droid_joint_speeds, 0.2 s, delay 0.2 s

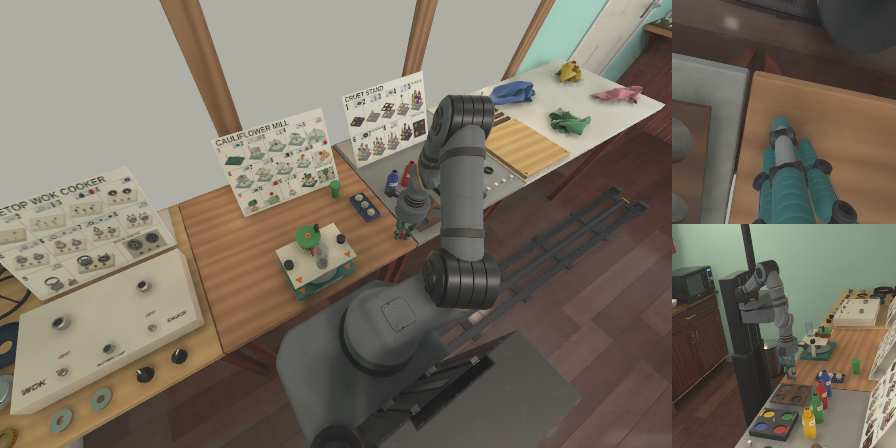R joints 94 -60 52 117 -3 13 88, 319 -341 22, 0 0 -100, -81 58 1, 21. Torso joints 874. Base. Head -31 55. Camera 2 131 837, 49 -29 -82, -52 -86 0

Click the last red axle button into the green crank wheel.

[-0.22, -0.21, -0.64, 0.36, -0.06, 0.32, 0.29, 0.93, 0.000, 0.000, 0.000, 0.00, 0.00, 0.00]
